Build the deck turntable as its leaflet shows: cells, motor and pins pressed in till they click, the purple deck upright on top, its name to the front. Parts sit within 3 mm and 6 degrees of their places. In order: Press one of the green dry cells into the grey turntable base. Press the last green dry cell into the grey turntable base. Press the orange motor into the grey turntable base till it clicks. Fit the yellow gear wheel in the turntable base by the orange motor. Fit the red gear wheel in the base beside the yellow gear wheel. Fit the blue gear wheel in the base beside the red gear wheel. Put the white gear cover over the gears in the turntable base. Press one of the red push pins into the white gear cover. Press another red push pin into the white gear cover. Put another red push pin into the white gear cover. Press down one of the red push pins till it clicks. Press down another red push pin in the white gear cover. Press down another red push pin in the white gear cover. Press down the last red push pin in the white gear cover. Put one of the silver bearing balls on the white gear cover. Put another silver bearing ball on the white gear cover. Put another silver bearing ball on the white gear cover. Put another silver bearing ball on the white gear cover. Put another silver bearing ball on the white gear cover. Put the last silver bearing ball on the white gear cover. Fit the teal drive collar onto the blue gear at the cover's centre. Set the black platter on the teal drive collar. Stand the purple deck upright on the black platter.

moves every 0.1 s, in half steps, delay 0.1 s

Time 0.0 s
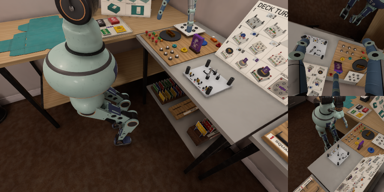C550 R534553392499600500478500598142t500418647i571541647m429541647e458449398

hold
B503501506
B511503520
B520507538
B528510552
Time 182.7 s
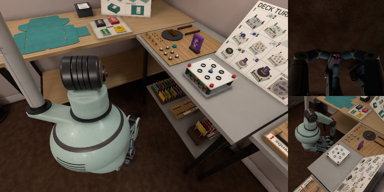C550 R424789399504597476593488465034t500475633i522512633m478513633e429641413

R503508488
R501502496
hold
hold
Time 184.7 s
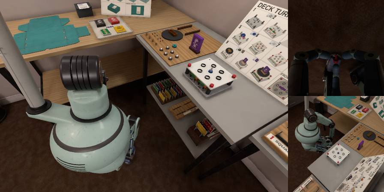C550 R425794395504597476593488465034t500475633i522512633m478512633e430646408

Rt500505500i496498500
Rt500504500i496497500m505497500
Rt500503500i496497500m505497500
Rt500503500i496497500m500500499
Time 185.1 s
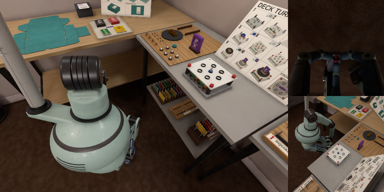C550 R425794395504597476593488465021t500482633i516509633m484509633e430646408

Rt500504500i495498500m498501500
Rt500504500i495498500
Rt500505500i495498500
Rt500505500i495497500
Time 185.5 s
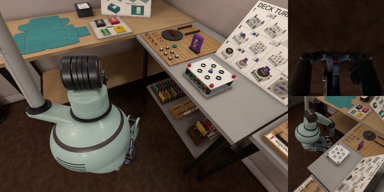C550 R425794395504597476593488465014t500486633i511507633m484509633e430646408

Rt500505500i495497500
Rt500501498i498498497m503498498
Rt500502496i495497495m507496496
Rt500502497m506497497
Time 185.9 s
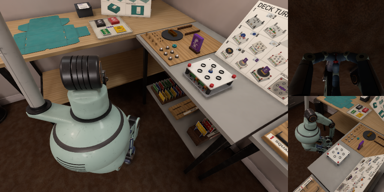C550 R425794395504597476593488465011t500489633i509505633m483509633e430646408

Rt500502499i497499498m504498499
hold
Rm504498498
hold
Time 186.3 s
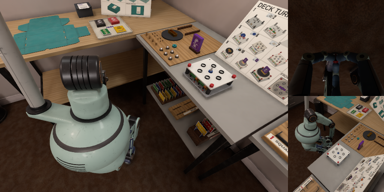C550 R425794395504597476593488465011t500489632i509504633m484509633e430646408

hold
R500496502
R499492506
R498490508
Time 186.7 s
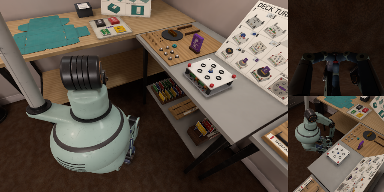C550 R425793396504597476593488465011t500489633i509504633m484509632e430646409

R498488508
hold
hold
hold
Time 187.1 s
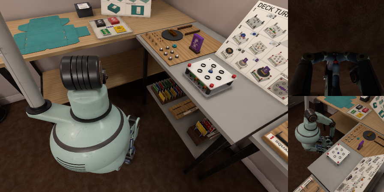C550 R424791397504597476593488465011t500489633i509504633m484509632e429643411

hold
R499496514
R499492531502500500500
R511482548505496503500
R527474560509488504500
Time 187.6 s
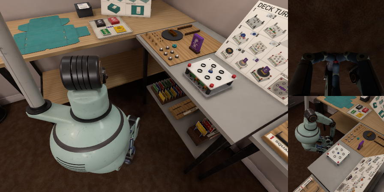C550 R424790400504597477593488465011t500489633i509504633m484509632e429643412

R543470563511484505500
R553468556513482505500
R550470542512484503500
R535478527508488502500
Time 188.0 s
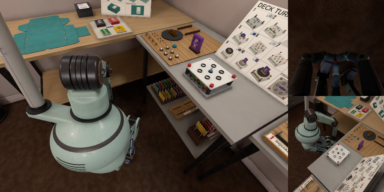C550 R433784413502599485597494475011t500489633i509504633m484509632e437635419

R530482521506488501500
R528482519506488501500
R526482519508490500500
R527478517508488500500i498500498m504497497e523476518
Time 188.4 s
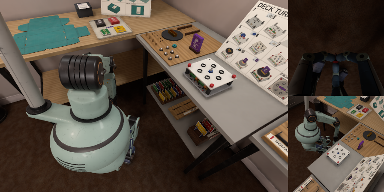C550 R440780418501599490599497484011t500489633i509504633m484509632e443630423

R531472516506486501500e528470529
R532470514508484502500
R535456518510482502500
R545444517507476504500
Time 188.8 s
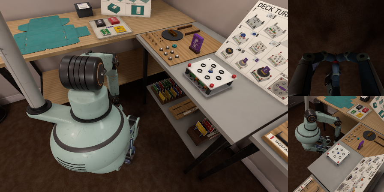C550 R446775422502600493600498492011t500489633i509504632m484509632e448625427

R551432518505468503500
R551426512504466501500
R547418509504466501500t500502498i497499498m504497498
R540412505502466500500t500503498i496499498
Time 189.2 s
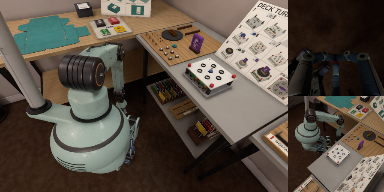C550 R456761426501600499599500514011t500489633i509504632m484509632e458611432

R534410504500468500500m505496498
R526408504500472500500
R519406505500474500500
R514406503498474500500
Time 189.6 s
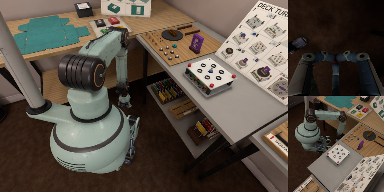C550 R464741427500600501593500536011t500489633i509504632m484508632e465591436

R512404503498476500500
R507406504500478500500
R503406503500480500500
R501404502498482500500
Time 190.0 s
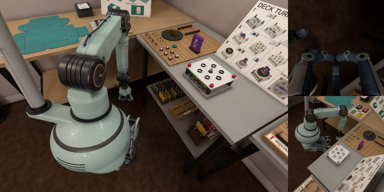C550 R466722427500600501586500551011t500489633i509504632m484508632e468570436

R500404502498484500500
R499406504498484500500
R500406502498486500500
R500402502498488500500
